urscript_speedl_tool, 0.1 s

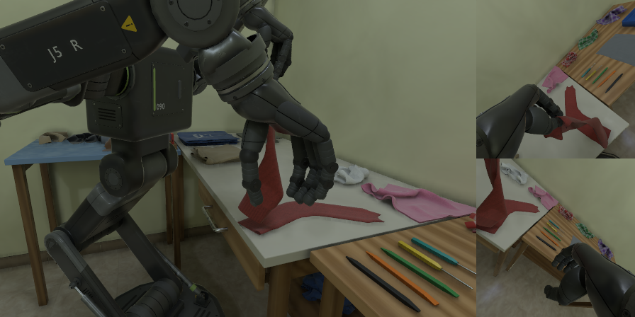R 53 126 313, 0 100 0, 91 0 40, 40, tips 15 20 124, 21 74 125, 4 74 126, -13 75 122, -28 77 109. L 75 -25 623, 0 100 0, -99 0 -15, 0, tips 12 -38 125, 21 -52 126, 5 -53 126, -13 -47 122, -28 -49 110. Base. Camera 1139, 1 26 96, 100 -4 0

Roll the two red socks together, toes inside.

speedl(in_tool([0.000, 0.000, 0.000, 0.00, 0.00, 0.00]), a=5) # right
rq_move(150) # right
set_thumb([0.000, 0.000, 0.000]) # right
set_index([0.000, 0.000, 0.000]) # right
set_middle([0.000, 0.000, 0.000]) # right
set_ring([0.000, 0.000, 0.000]) # right
set_little([0.000, 0.000, 0.000]) # right
speedl(in_tool([0.000, 0.000, 0.000, 0.00, 0.00, 0.00]), a=5) # left
rq_move(255) # left
set_thumb([0.000, 0.000, 0.000]) # left
set_index([0.000, 0.000, 0.000]) # left
set_middle([0.000, 0.000, 0.000]) # left
set_ring([0.000, 0.000, 0.000]) # left
set_little([0.000, 0.000, 0.000]) # left
set_base([0.000, 0.000, 0.00])
